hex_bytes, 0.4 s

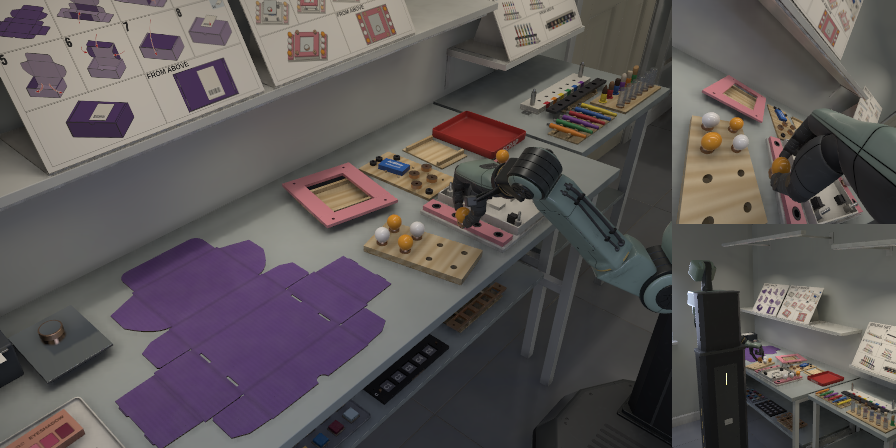R 244 732 1098, -9 96 26, -27 -27 92, 11, tips 19 35 148, 21 77 150, 8 54 76, -13 50 68. Base. Camera 1623, -1 57 82, 100 2 0

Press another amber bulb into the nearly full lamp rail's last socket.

3B49A486B81176C9DAFFF800800800800800800800800800800800800800800800
